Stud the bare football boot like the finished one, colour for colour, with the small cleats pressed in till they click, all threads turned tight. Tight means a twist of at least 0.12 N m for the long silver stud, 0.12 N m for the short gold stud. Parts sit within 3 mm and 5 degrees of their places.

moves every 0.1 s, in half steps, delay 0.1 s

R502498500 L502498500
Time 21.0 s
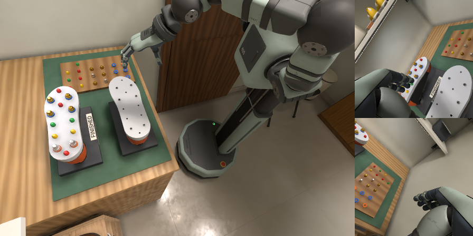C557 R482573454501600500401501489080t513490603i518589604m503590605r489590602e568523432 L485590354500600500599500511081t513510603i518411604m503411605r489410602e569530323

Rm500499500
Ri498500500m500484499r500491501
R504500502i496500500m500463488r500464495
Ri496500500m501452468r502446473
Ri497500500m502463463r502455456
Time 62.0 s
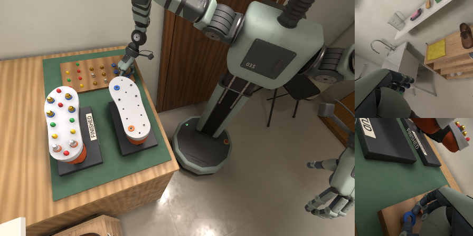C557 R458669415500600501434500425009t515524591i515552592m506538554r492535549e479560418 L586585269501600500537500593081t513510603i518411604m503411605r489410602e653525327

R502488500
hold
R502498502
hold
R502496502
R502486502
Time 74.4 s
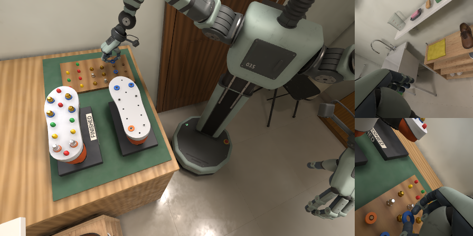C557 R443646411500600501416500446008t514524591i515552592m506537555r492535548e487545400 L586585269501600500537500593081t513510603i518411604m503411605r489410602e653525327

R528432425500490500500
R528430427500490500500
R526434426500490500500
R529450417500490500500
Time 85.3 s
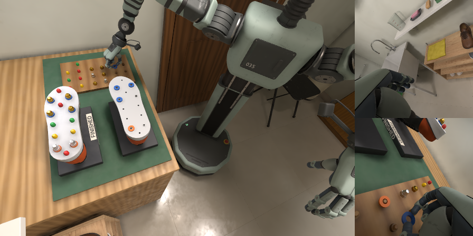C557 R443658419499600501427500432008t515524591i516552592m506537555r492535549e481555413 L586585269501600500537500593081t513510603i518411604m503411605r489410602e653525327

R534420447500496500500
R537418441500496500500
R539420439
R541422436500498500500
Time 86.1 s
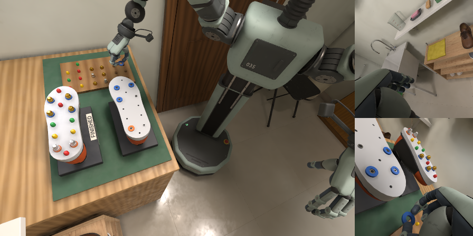C557 R460628388499600501430500428008t515524591i516552592m506537555r492535549e506531384 L586585269501600500537500593081t513510603i518411604m503411605r489410602e652525327

R555494409500498500500
R555498409498496500500
R553500411
R548506422500498498500e573522432
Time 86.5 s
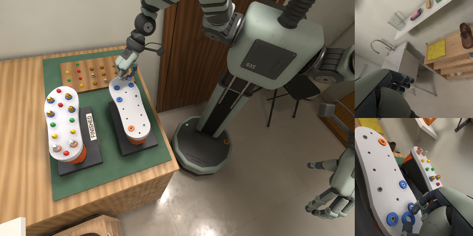C557 R473628365499600501432500427008t515524591i516552592m506537555r492535549e523531368 L586585269501600500537500593081t513510603i518411604m503411605r489410602e653525328

R539512439500498500500
R523520462498496500500
R511526483
R502524498500498500500
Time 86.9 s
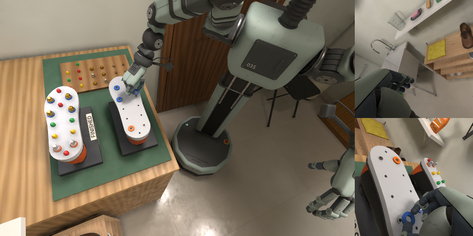C557 R477633357500600501433500425008t515524591i516552592m506537555r492535549e529535360 L586585269501600500537500593081t513510603i518411604m503411605r489410602e653525328

R498516502
hold
R502500502
Rt501504498i500496498r500501499
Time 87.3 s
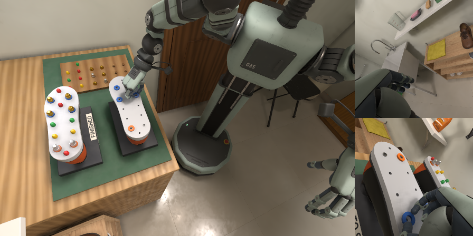C557 R477635358500600501434500425008t515524591i516552592m506537555r492535549e528537359 L586585269501600500537500593081t513510603i518411604m503411605r489410602e653525328

hold
hold
R500502504
R500504504
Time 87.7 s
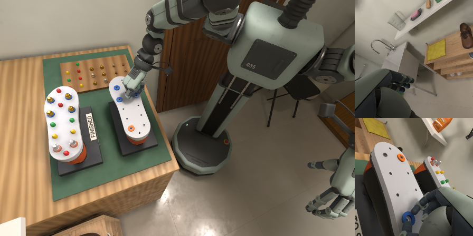C557 R477635358500600501434500425008t515524591i515552592m506537555r492536548e528537359 L586585269501600500537500593081t513510603i518411604m503411605r489410602e653525328

R502504502
R502504502
R502504502
R502504502
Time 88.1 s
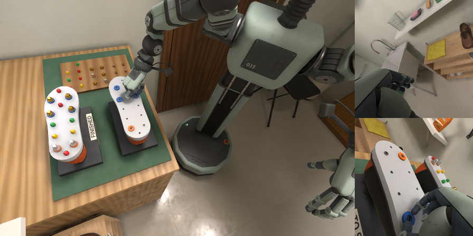C557 R477636358500600501434500425008t515524591i515552592m506537555r492536548e527538359 L586585269501600500537500593081t513510603i518411604m503411605r489410602e653525328

hold
hold
Rt500503499i500497499
R500498502t500501500i500499500
Rt500499500i500501500
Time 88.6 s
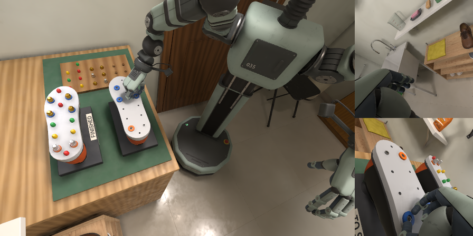C557 R477637358500600501434500425008t515524591i515552592m506537555r492536548e527538359 L586585269501600500537500593081t513510603i518411604m503411605r489410602e653525328

hold
Rt500498500i500502500
Rt499496500i499505500m500500503r500499503
Rt499493501i499508500m500500505r500499504
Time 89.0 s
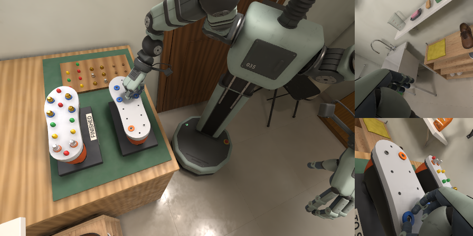C557 R477637358500600501434500425010t515522591i515554592m506537555r492536548e527538359 L586585269501600500537500593081t513510603i518411604m503411605r489410602e653525328

Rt499495500m500500505r500499505
R502496502m500500505r500499504
R502492502t499500499r500499504
R502488502
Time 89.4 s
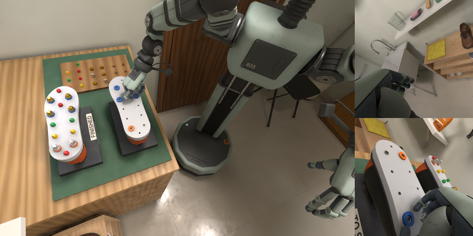C557 R477636358500600501434500425020t514517591i514561592m506537561r492534553e527537359 L586585269501600500537500593081t513510603i518411604m503411605r489410602e653525328

R502486504
R502490504
hold
R500498502
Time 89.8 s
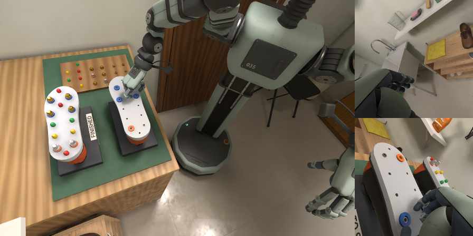C557 R477634358500600501434500425019t514517591i514561592m506537562r492534555e529536360 L586585269501600500537500593081t513510603i518411604m503411605r489410602e653525328

hold
hold
hold
R500482504
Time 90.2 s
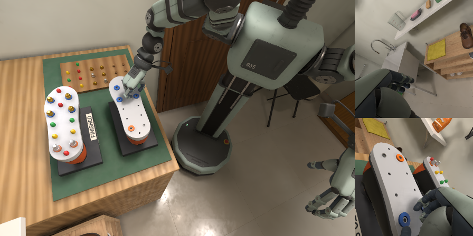C557 R477634358500600501434500425019t514517591i514561592m506537562r492534555e528536360 L586585269501600500537500593081t513510603i518411604m503411605r489410602e653525328

R497468510
R487468531
R473478556
R458488574e434488550
